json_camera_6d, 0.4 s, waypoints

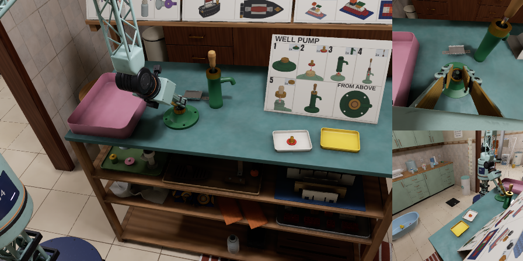R -72 -114 1395, 36 13 92, 90 22 -38, 32. Base. Camera 935, -11 -73 -67
{"arm": {"position": [-0.072, -0.114, 1.395], "rotation": [0.256, -0.966, 0.042, 0.899, 0.221, -0.379], "gripper": 0.032}, "base": [0.000, 0.000, 0.000]}

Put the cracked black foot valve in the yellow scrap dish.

{"arm": {"position": [-0.072, -0.114, 1.395], "rotation": [0.256, -0.966, 0.043, 0.898, 0.221, -0.381], "gripper": 0.000}, "base": [0.000, 0.000, 0.000]}
